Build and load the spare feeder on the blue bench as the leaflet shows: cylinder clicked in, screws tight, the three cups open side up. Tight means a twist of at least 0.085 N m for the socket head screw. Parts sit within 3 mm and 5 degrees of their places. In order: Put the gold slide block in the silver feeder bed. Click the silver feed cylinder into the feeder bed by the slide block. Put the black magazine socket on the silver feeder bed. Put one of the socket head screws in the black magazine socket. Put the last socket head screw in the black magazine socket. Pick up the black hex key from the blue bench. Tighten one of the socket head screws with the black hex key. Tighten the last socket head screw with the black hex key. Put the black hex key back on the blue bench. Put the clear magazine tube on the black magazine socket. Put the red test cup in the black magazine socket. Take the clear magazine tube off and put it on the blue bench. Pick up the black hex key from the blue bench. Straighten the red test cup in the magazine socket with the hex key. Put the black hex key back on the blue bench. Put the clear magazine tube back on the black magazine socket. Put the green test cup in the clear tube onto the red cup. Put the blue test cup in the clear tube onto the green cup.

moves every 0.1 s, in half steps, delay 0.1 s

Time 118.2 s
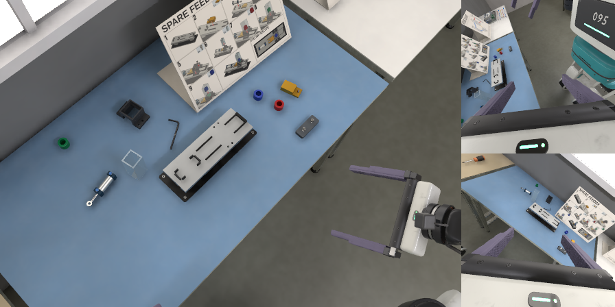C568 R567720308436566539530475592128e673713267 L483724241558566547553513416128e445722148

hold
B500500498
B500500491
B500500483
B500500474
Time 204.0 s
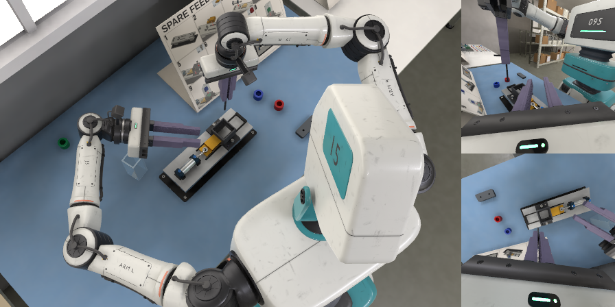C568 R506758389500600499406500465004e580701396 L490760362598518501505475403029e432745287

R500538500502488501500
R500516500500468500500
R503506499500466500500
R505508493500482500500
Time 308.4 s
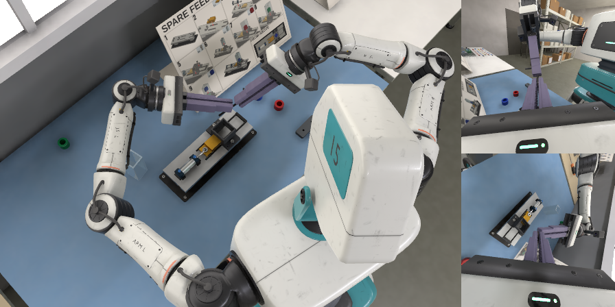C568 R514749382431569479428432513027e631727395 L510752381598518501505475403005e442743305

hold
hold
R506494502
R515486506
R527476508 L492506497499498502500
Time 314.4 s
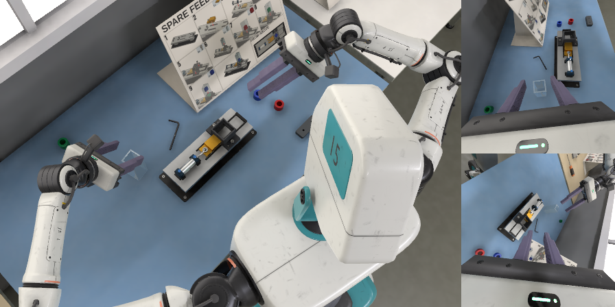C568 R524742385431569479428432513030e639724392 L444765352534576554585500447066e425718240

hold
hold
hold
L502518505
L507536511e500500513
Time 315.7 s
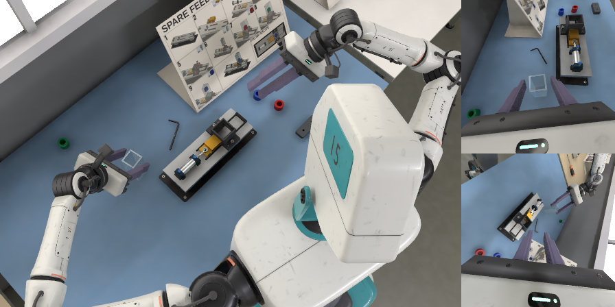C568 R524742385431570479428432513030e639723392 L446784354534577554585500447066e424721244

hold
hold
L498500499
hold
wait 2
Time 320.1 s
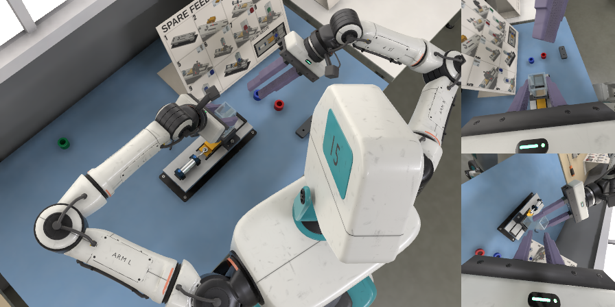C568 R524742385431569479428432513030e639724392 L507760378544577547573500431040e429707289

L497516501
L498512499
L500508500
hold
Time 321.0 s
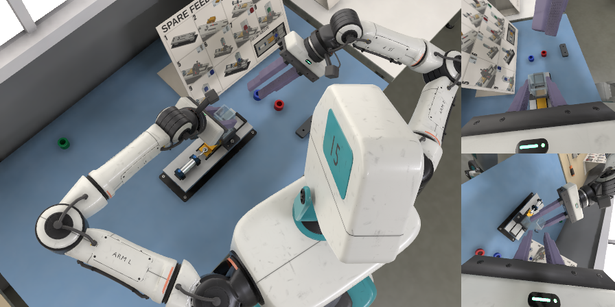C568 R524742385431569479428432513030e639724392 L507765379544577547573500431040e429710290

hold
hold
R508514507503500492525 L500502500500500500522
R518530515504500484500
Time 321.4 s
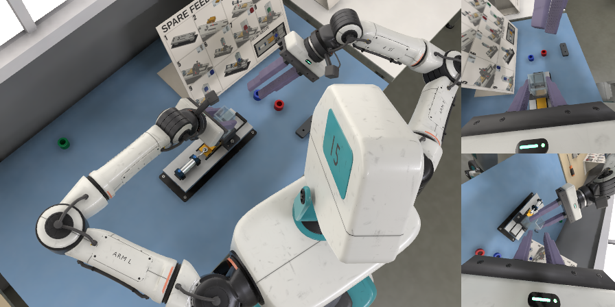C568 R525743386433571479426434512030e639724392 L507765379544577547573500431040e429710290

R526544522506500477500
R530554528510498472500 L500500500
R534558530509498469500
R536560530510500467500e481492510 L500496500
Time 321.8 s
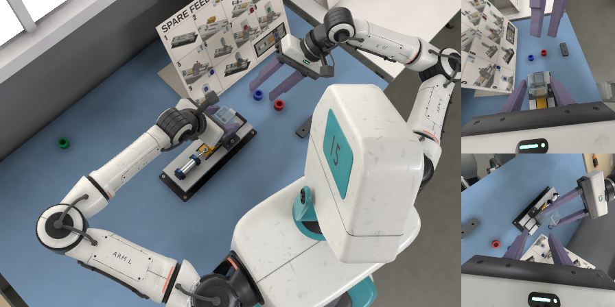C568 R531754392449584483414449508055e635723394 L507765378544577547573500431062e429710290

R538560531512498468500 L500476500
R538558531512498468500 L497454497
R538556531510500467500 L485434490500498500500e498468482
R537556533510500467500 L468428482500494500500e492466465
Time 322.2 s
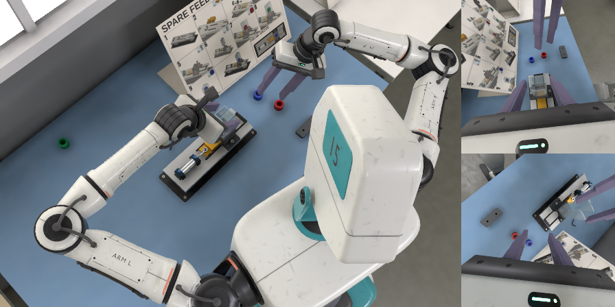C568 R539767399471595490404471504055e631723396 L506756377544577547573500432062e429706287

R536556530512498468500 L440450473500484500500e485480443
R536554528512498468500 L414480468498474499500e478496421
R531546526510498474500 L401494468498470499500
R524536522508500479500 L399500467500468500500
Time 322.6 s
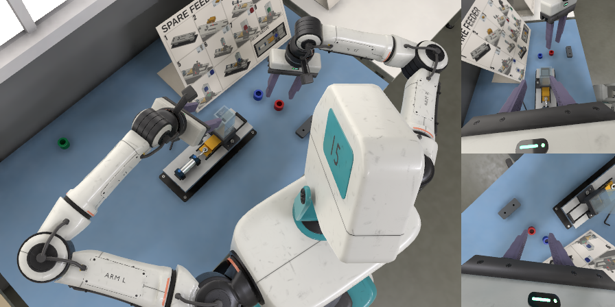C568 R547779405493600498400493501055e625723398 L488749371535577554584500446062e425704271

R515522512505500487500 L399502467500468500500
R505508504502500494500 L399500467499468502500
R502502501 L397500468499468502500
L399500469500468500500
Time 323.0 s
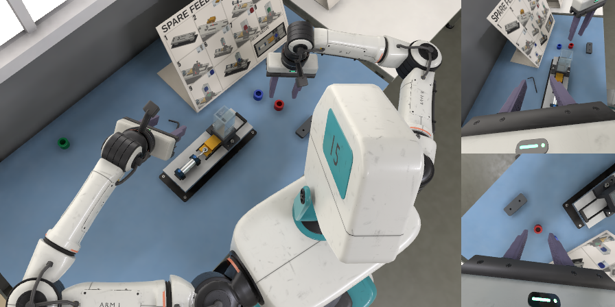C568 R549782407500600500400500501055e623724398 L466749363520576561595500468062e423708253

L399500467498468499500
R500500500 L404500466497468501500e508508443
L421502473499474502500e509504459
L443500481499482502500
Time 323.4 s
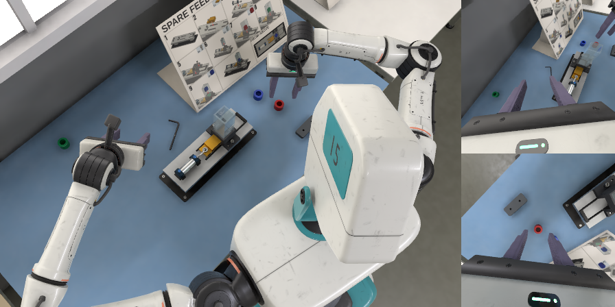C568 R549782407500600500400500501055e623724398 L445749356506577564600500491062e425711241

L469500491500490500500
L491500497500496500500
hold
hold
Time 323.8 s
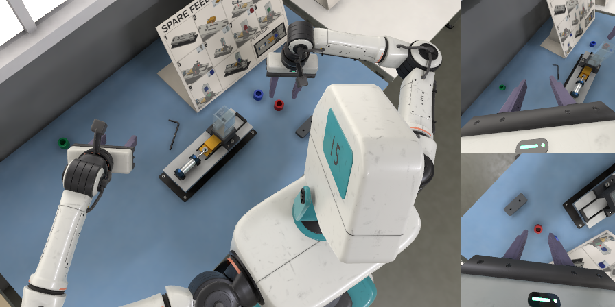C568 R549782407500600500400500501055e623724398 L441749355503577564600500495062e425711239

hold
hold
R500518500
R500536500
R500550500
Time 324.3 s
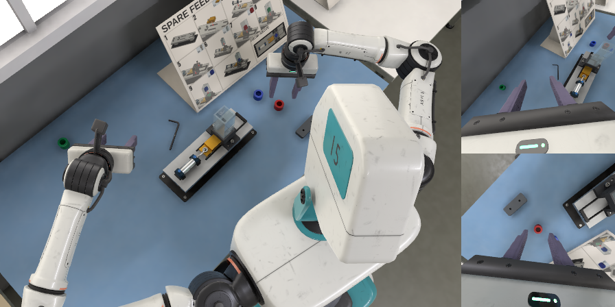C568 R549785407500600500400500501055e623726398 L441749355503577564600500495062e425711239

R499556502
R500552500
R498540499
R500524500
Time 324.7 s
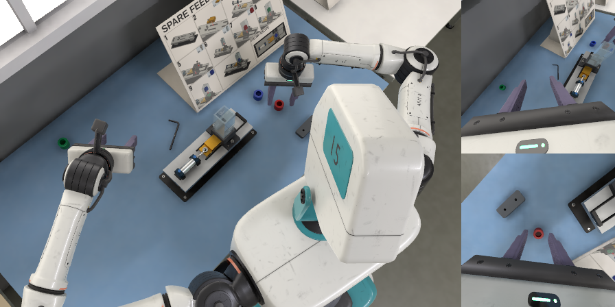C568 R549796407500600500400500501055e623730397 L441749355503577564600500495062e425711239

R500512500
hold
hold
R500500500
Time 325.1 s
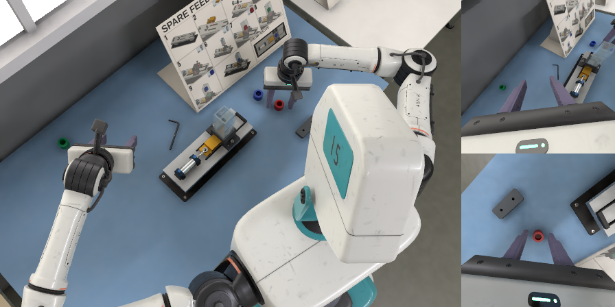C568 R549799407500600500400500501055e624730397 L441749355503577564600500495062e425711239

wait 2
R500500500500500500460
R500500500500500500460
R500500500500500500460
hold
R500500500500500500461
hold
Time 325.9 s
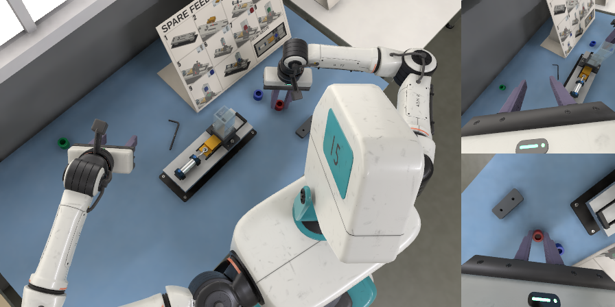C568 R549799407500600500400500501029e624730397 L441749355503577564600500495062e425711239

R500492500
R500474500
R500456500
R500442500
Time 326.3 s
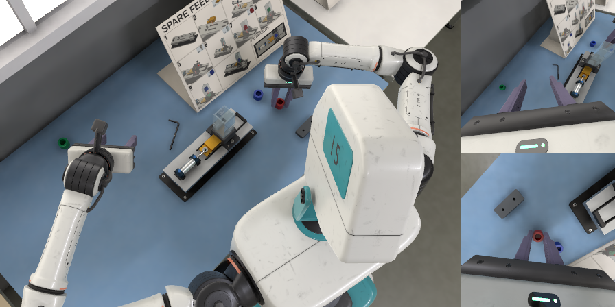C568 R549793407500600500400500501029e624729398 L441749355503577564600500495062e425711239

R500440500
R501450498
R500468500
R500486500
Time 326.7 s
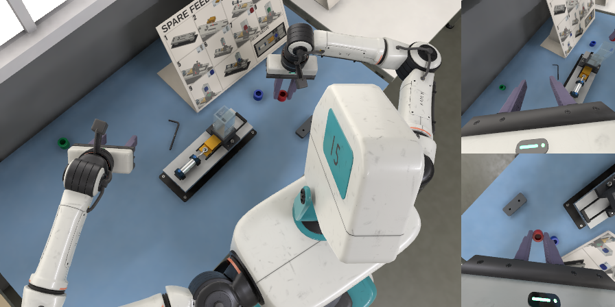C568 R549782407499600500400500501029e623725398 L441749355503577564600500495062e425711239

hold
hold
R489482494500506500500
R478462485500514500500
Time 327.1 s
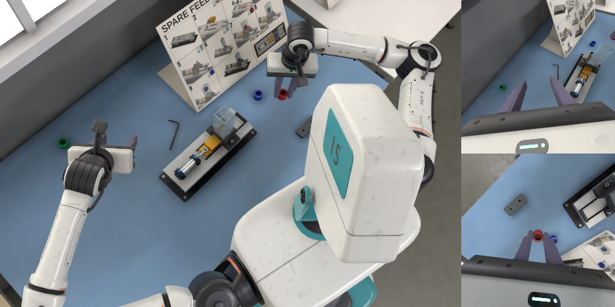C568 R548780406500600500400500503029e622724398 L441749355503577564600500495062e425711239

R466440477501520498500
R459426472500524500500e453464512
R456422469500528500500e450440507
R454422468500530500500e454426502
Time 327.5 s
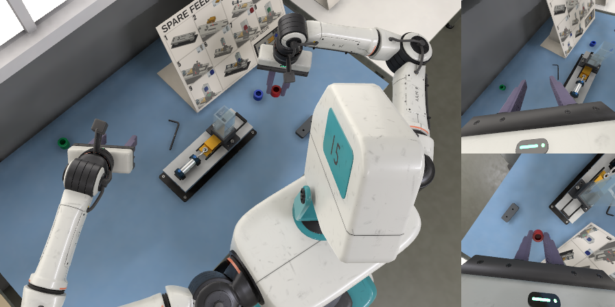C568 R540765401500600500402500521029e613715400 L441749355503577564600500495062e425711239

R450422467499528502500e452428497
R447426465497528501500e452426491
R442434461498530499500e441434487
R437442457500532500500e436440483
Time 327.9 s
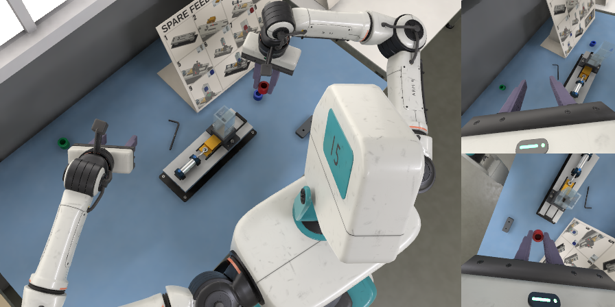C568 R528749393500600500410501543029e600699399 L441749355503577564600500495062e425712239

R431460451502532501500e434444478
R425478449501530503500e430460476
R425492449499526502500e429478478
R434502454499522502500 L499500502
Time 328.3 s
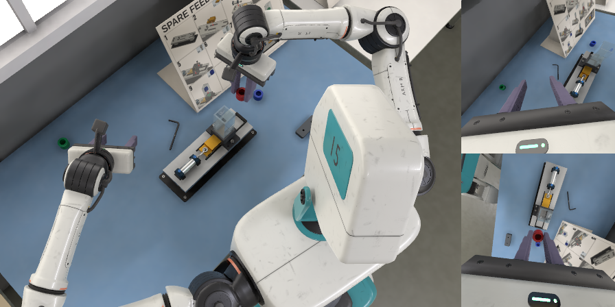C568 R512743381501600500422500563029e584690393 L441749355503577564600500495062e425711239

R455518471499516502500
R478532485499508502500
R491526495
R496512499
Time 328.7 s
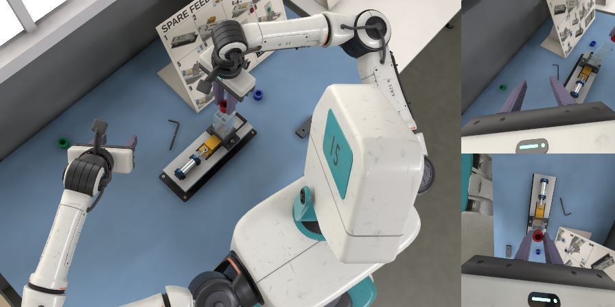C568 R505748377500600500427500569029e578691392 L441749355503577564600500495062e425711239

R500504500500500500500
hold
hold
hold
R500512500
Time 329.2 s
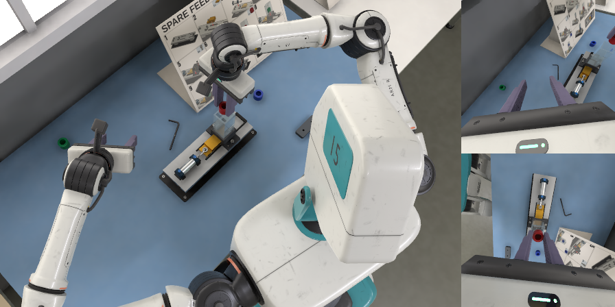C568 R505748377500600500427500569029e578691392 L441749355503577564600500495062e425711239

R503524499
R503526499
R501522498
R500520500
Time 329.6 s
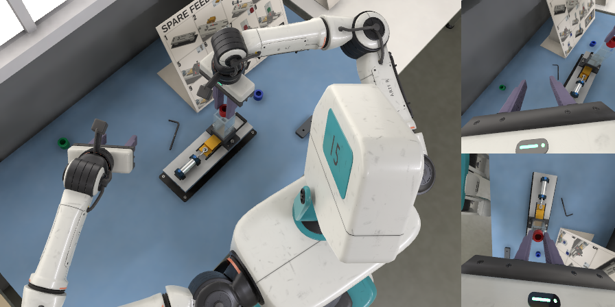C568 R506753377500600500427500569029e579694393 L441749355503577564600500495062e425711239

R500518500
R500510500
hold
hold
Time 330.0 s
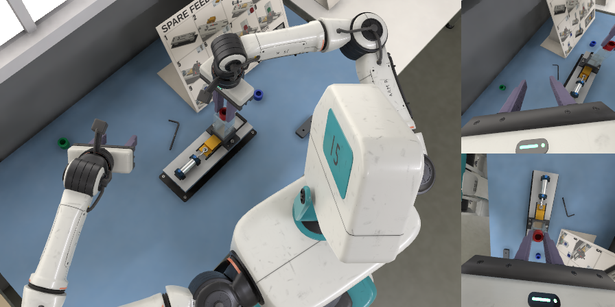C568 R506756377500600500427500569029e579695394 L441749355503577564600500495062e425711239

R500500500500502500523
hold
R500500500500500500500
hold
